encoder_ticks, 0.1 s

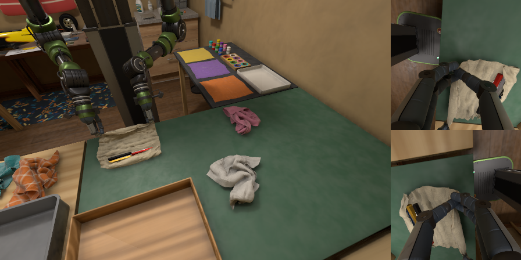R joints -20 -30 115 -20 -48 -149, 323 -161 64, 0 0 -100, -100 4 0, 0, tips 0 -3 144, 12 -1 145, -12 4 148. L joints -43 -23 110 -32 -62 -123, 317 67 64, 0 -1 -100, 100 8 0, 0, tips 0 5 144, 12 -3 147, -12 2 145. Torso joints 737. Base. Camera 986 84 600, -69 21 -70, 32 95 -4
1817,1705,3355,1825,1497,353,0,0,-3,144,12,-1,145,-12,4,148,1554,1788,3305,1680,1339,647,0,0,5,144,12,-3,147,-12,2,145,737,0,0,2048

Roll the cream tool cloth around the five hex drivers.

1830,1716,3381,1843,1465,323,0,0,21,129,12,-19,134,-12,-20,134,1577,1797,3333,1697,1315,611,0,0,-20,129,12,19,134,-12,20,135,737,0,0,2048
